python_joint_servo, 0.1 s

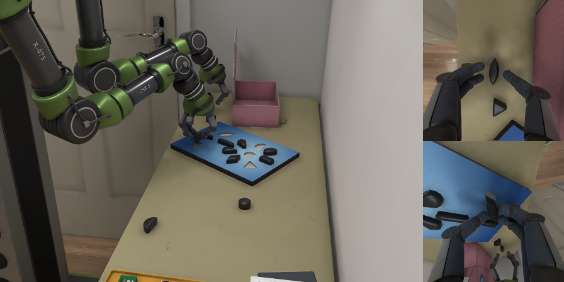R joints -61 13 86 -25 -73 -108, 355 250 850, -9 28 -96, -99 5 11, 15, tips 0 -17 145, 12 16 146, -12 14 147. L joints 49 -7 109 18 -69 119, 347 540 842, -9 31 -94, 99 -5 -12, 32, tips 0 26 146, 12 -24 146, -12 -24 146. Torso joints 664. Base. Camera 599 -1012 1487, -14 88 -46, 99 16 0
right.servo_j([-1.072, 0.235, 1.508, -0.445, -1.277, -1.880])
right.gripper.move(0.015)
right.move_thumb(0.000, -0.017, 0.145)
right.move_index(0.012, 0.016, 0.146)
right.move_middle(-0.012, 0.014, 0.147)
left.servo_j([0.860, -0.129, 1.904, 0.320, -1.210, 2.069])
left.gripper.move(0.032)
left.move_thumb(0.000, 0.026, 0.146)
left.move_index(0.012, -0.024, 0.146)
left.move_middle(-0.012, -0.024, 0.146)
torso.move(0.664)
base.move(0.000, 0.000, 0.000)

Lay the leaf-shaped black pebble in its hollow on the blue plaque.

right.servo_j([-1.059, 0.223, 1.494, -0.419, -1.233, -1.879])
right.gripper.move(0.000)
right.move_thumb(0.000, -0.010, 0.143)
right.move_index(0.012, 0.011, 0.145)
right.move_middle(-0.012, 0.008, 0.145)
left.servo_j([0.860, -0.131, 1.875, 0.324, -1.179, 2.058])
left.move_thumb(0.000, 0.025, 0.146)
left.move_index(0.012, -0.024, 0.147)
